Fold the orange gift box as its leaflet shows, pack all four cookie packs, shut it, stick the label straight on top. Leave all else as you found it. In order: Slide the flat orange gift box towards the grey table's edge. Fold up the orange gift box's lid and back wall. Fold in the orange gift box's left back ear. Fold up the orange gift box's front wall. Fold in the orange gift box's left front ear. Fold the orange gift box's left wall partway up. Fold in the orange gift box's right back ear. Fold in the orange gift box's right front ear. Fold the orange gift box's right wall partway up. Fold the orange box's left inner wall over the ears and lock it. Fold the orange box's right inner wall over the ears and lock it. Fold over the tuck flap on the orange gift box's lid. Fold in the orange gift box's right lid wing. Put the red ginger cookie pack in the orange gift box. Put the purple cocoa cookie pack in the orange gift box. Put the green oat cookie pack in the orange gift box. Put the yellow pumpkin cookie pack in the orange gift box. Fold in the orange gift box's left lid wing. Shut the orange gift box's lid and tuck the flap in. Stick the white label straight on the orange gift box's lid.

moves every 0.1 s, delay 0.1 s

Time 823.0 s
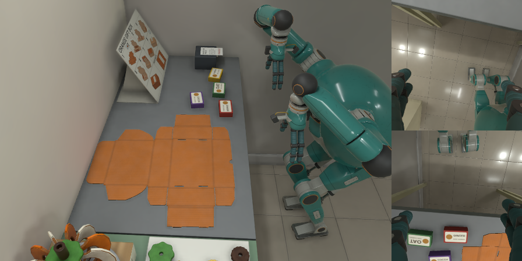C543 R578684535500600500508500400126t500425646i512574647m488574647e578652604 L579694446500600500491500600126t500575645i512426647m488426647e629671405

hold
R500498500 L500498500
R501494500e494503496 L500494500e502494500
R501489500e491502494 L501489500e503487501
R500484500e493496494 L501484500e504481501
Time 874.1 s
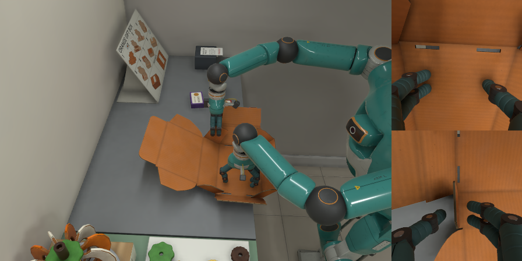C543 R520711484502600492492492401028t500477645i512522647m488522647e583650523 L537724429502600506401501512075t500546646i512455646m488454647e576665364

R498502499503501500500t500505500i500495500m500495500
R498501498503501500500t500505500i500495500m500495500 Li500507502
R499501498503502500500t500505500i500495500m500495500 Lt500500501
R498501499502502499500t500505500i500495500m500495500
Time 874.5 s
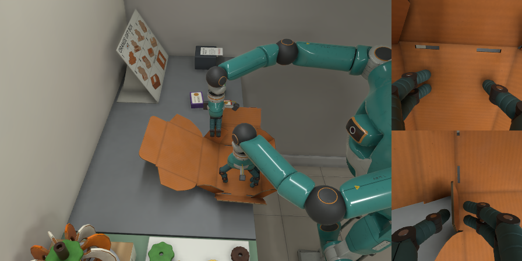C543 R519712483503600495491496400017t500482645i512517647m488517647e583651521 L537724429503600506401502512075t500547645i512455646m488454647e576665364

R498501499502501499500t500505500i500495500m500495500
R499502499503501499500t500505500i500494500m500495500e498495495
R499502498503502500500t500505500i500494500m500494500e499495495
R498502498502502500500t500505500i500494500m500494500e499498495
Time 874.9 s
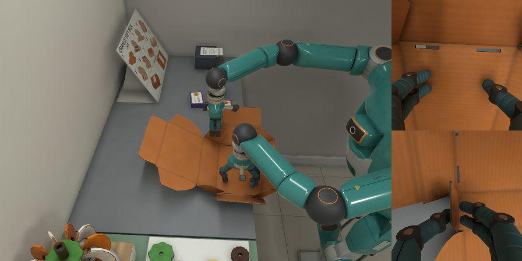C543 R519712483504600499489500401006t500488645i512511647m488511647e582649519 L537724429502600506401502512075t500546645i512455646m488454647e576665364

R498500498502501500500t500505500i500495500m500494500e499499494
R499502499503501499500t500502499i500498499m500498499e498500494
Rt500505497i500496498m500496498
Rt500509495i500494496m500494496 Li500506503
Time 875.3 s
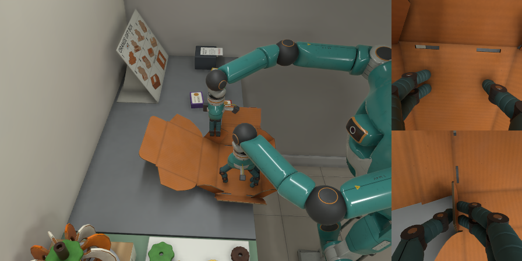C543 R519712482504600503487503401000t500490646i512507648m488508648e581649517 L537724429502600506401502512075t500546645i512455646m488454647e576665364

R498501500
Rt500509496i500494497m500493497
Li500506502
hold
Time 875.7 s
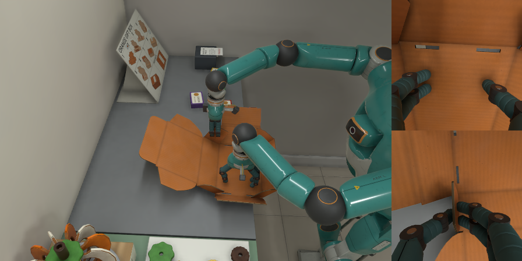C543 R519713482504600503486504401000t500491645i512507646m488507646e581649516 L537724429503600506401502512075t500546645i512455647m488454647e576665364

hold
R498500499 Lt500501501
hold
hold
Lt500501500
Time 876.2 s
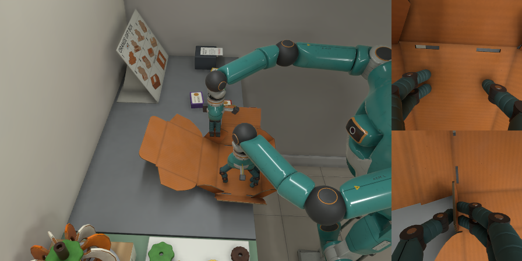C543 R519712482504600503486504401000t500491645i512507646m488507647e581649516 L537724429502600506401502511075t500546646i512455647m488454647e576665364

hold
R499500500501501501500
R503500498503502505500
R507500497505504508500
R509500496506505509500
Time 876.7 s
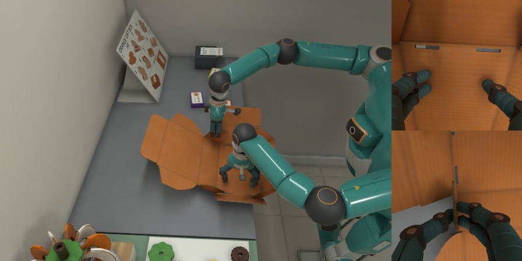C543 R520712481499600506484506401000t500491645i512507646m488507647e582648518 L537724429503600506401502511075t500546646i512455647m488454647e576665364

R509501496506505508500 Li500505501
R508502495504506505500
R508502496503507502500
R508503496502507499500
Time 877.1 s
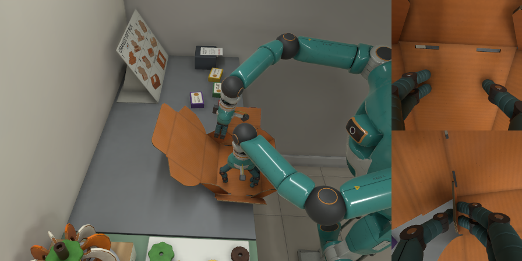C543 R524712479489598514475511404000t500491645i512507646m488507646e583645522 L537724429502600506401502511075t500546646i512455646m488454647e576665364

R508504496500508497500 Lt500502500
R507505496499509495500
R506505497498509493500
R503504498
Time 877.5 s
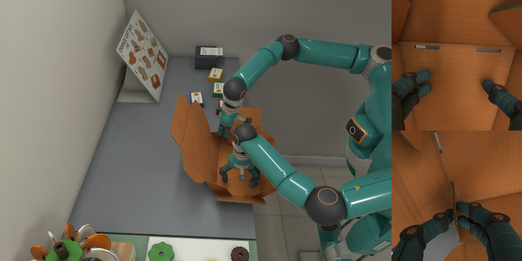C543 R528713478495599515464513408000t500491645i512507646m488507646e583646521 L537724429502600506401501511075t500547645i512455646m488454647e576665364

Li500505502
R500502500
hold
hold
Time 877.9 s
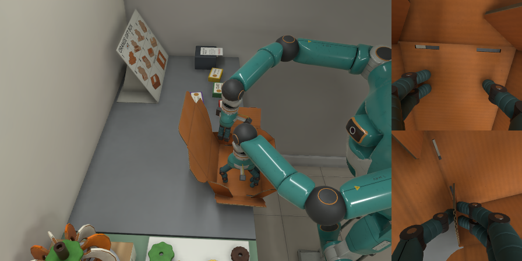C543 R529713477498599515462513408000t500491645i512507646m488507646e582646520 L537724429502600506401501511075t500547645i512455646m488454647e576665364

R499502500t500512495i500492497m500491497
R499503500t500521489i500485493m500484493 Lt500501500
R499505500t500530480i500477487m500477487
R498506500m500476487
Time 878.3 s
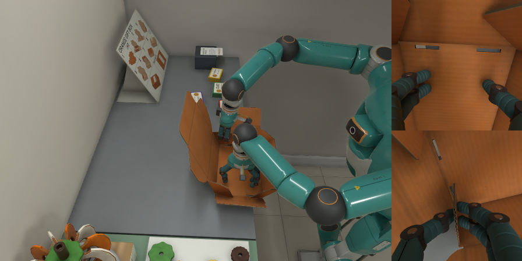C543 R529713477498599515462513408000t500492645i512506646m488507646e582646520 L537724429502600506401501511075t500547645i512455646m488454647e576665364

R498506501i500477487 Li500505503
hold
Ri500476487
hold
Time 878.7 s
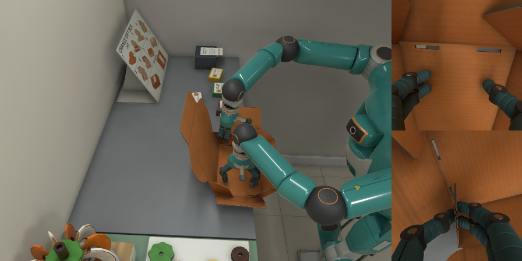C543 R529714477498599514462512408000t500493644i512506646m488506646e582647520 L537724429503600506401502511075t500547645i512455646m488454647e576665364

L499513500t500505500i500499502m500496500
R498506501 L499505500t500515500i500489502m500487500
L499494500t500528499i500480502m500479500
R499506502 L503479499502500504500t500527499i500466498m500476500
L506465498504500506500t500514500
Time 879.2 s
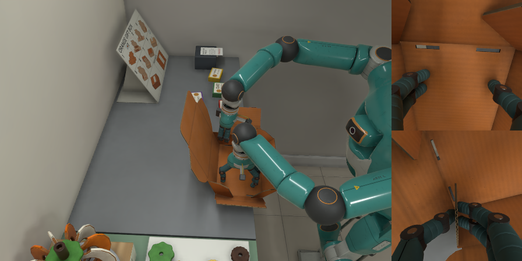C543 R529714477498599514462512408000t500493644i512506646m488506645e582647520 L537723429503600506401502511097t500560646i512448649m488444647e576665364

L510458496505500506500t500505500i500488497m500490499
L512455492506500506500t500501500
L510459481509501504500t500501500i500503501m500499500
L507465468513501502500t500499500
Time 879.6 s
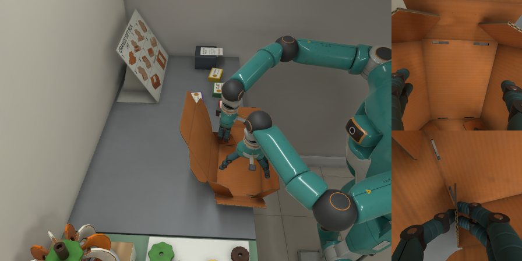C543 R529714477498599514462512408000t500493644i512506646m488506646e582647521 L541706428493599513401492511126t500575645i512425646m488426646e578657354

L505471456516501501500t500499500
L505477449517502500500
L507490446517503500500
L508502444517503500500
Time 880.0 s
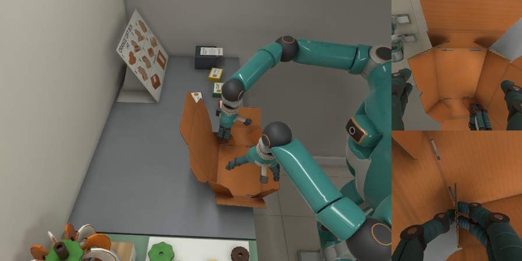C543 R529714477498599514462512408000t500493644i512506646m488506646e582647521 L544692411491593535401487511126t500575645i512426647m488426647e591655332

L511512443517502500500
L512518445517502500500
L511526457518503500500
L507533472519504500500
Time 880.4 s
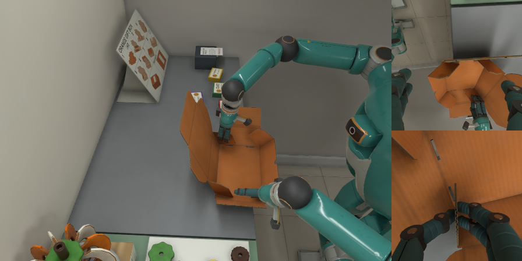C543 R529714477498599514462512408000t500493644i512506646m488506646e582647521 L549695387492581558402483511126t500575645i512426647m488426647e614656312

L505538488519504500500
L503537501518503501500
L503528514513502503500
L504516523506501504500
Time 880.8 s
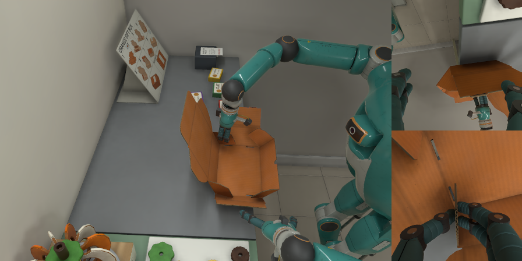C543 R529714477498599514462512408000t500493644i512506646m488506646e582647521 L552709381495562579403479511126t500575645i512426647m488426647e624668308

L505503528500500505500
L504495529496499506500
L503490529494498507500
Ri500476486m500478488 L503490529493496507500
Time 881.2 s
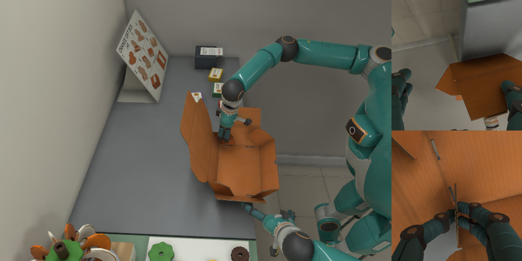C543 R529714477498599514462512408000t500493644i512506646m488506646e582647521 L553711392491559580405471510126t500575645i512426647m488426647e624671309

R500507502500501500500 L503496527491492508500
L502502525491487508500e493477500
R501507502500500502500 L503504523492486508500e490480502
R502508502501500504500 L502503522492486508500t500500501
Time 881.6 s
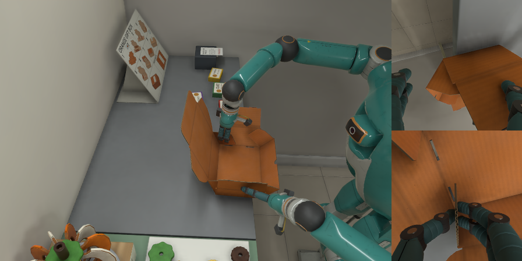C543 R529714477497599514461512409000t500493644i512506646m488506645e582647521 L554710403474566570408461503126t500575645i512426647m488426647e621663309

R504509501501500506500 L501504521492487507500
R504509502501500508500 L495500517495488503500t500499501
R505510502501500509500 L490497513498491498500
R505511502502500511500e504497511 L488496511500494495500t500499500
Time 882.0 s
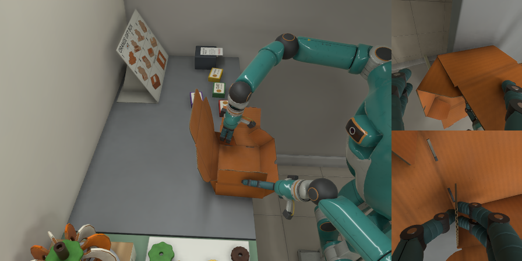C543 R530715477488598515460509409000t500493644i512506646m488506645e583646525 L554710411455570556413452490126t500576646i512426647m488426647e614665312

R506511502502500511500 L487496511500495493500t500499500
R504510502501500507500 L487496511501495493500
L487496511501495493500
R499506502500500500500i500475486m500479490 L491498508500497495500
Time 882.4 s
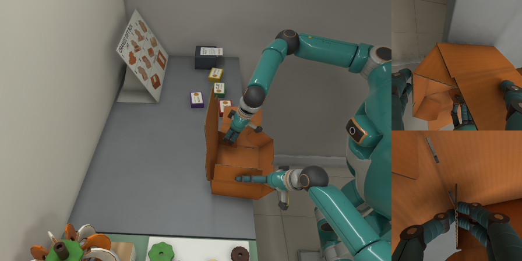C543 R533716477473595517459505409000t500493644i512507646m488506645e585644529 L549708416457573553410460482126t500574646i512426647m488425646e607668318

L496499504
hold
L499501501500500500500m500502501
L499501501
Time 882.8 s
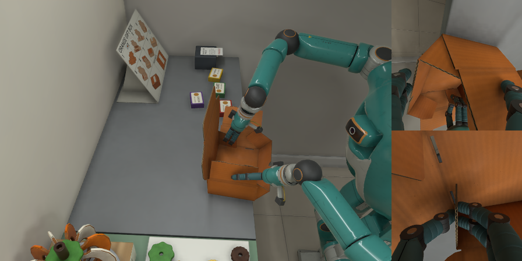C543 R533716477472595517459505409000t500493644i512507646m488506645e585644529 L547708418458575552409464479126t500575646i512426647m488425646e604669321

hold
L499502503503496502500t500500499
R499507501 L498503508506491504500
L498503511508488504500
L498503511509486504500m500503500
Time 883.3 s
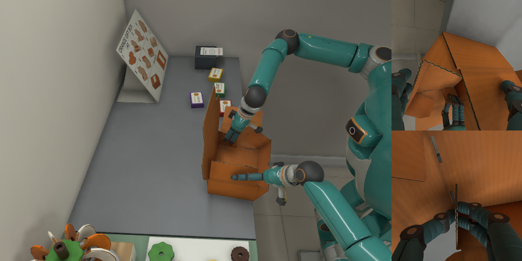C543 R533716477472595517459505409000t500493644i512507646m488506645e585644529 L547708419453571552412463472126t500575645i512426647m488425647e604672321

L498503511509486505500t500499501
L497502511508487505500
L496500513507488504500m500502501
Ri500474485 L496499514505489503500
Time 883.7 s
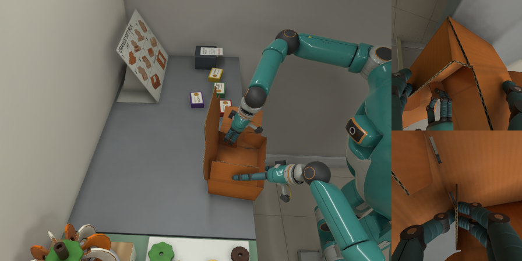C543 R533716477472595517459505409000t500493644i512507646m488506645e585645529 L546709423438561549422462450126t500576645i512426647m488426646e606684325

L497499511503493502500t500497502
Rm500480491 L498500506501497501500
R500505500 Lm500503502
Lt500496502
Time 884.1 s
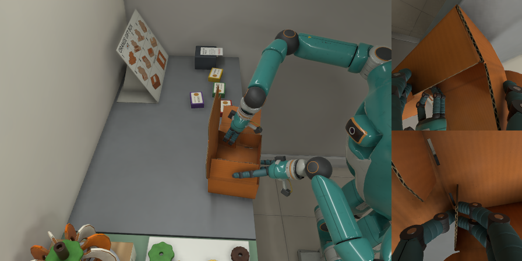C543 R532717477472594517459505409000t500493644i512507646m488505645e585645529 L545708427431557545429462440126t500577645i512426647m488425646e605692330

hold
R500504500499500498500 L500501507500499499500m500504502
R499504500499500496500 L501501513499497497500t500496501
R498504500499500495500 L501502517499496495500
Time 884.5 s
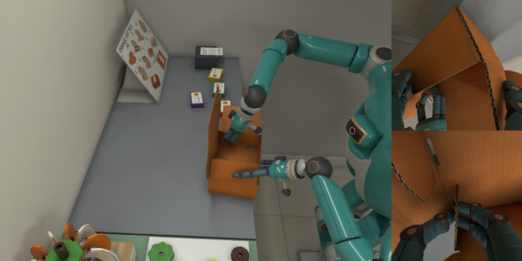C543 R532717477472595517459505409000t500493644i512507646m488505645e585645529 L545708428431557545430463440126t500576645i512426647m488425646e604692331

R499503499499499494500i500473483m500482491 L501503517499497494500m500505502
R500503498 L501505517499497491500t500494502e483499522
L500507515499497487500t500492503
L499508513498496483500
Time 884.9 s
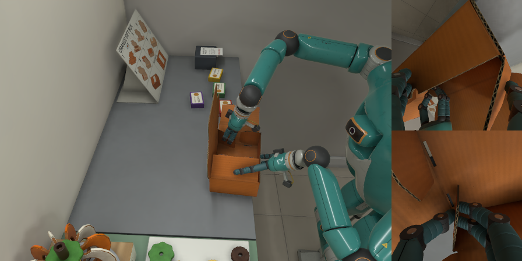C543 R531717478477596517459506409000t500492644i512507647m488504645e585645528 L546709433434563541430468436126t500579644i512426647m488425646e598694340

L499509510497496481500t500491504m500506502
Ri500472483m500484492 L498509507495497478500t500491504
L496509504493498476500
L497508502495498481500t500491503m500503501
